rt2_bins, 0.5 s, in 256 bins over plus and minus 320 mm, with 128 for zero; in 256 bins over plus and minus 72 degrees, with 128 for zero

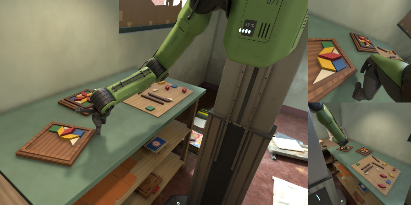R 300 -457 51, 3 -2 -100, -56 -83 0, 18, tips 17 24 107, 17 70 107, 6 43 74, -10 40 66. Base. Camera 715 135 572, -71 -53 -47, -63 77 9

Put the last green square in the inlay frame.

0 110 148 127 127 129 110 205 128 128 128 128 128 128 128 128 128 128 128 128 128 128 128
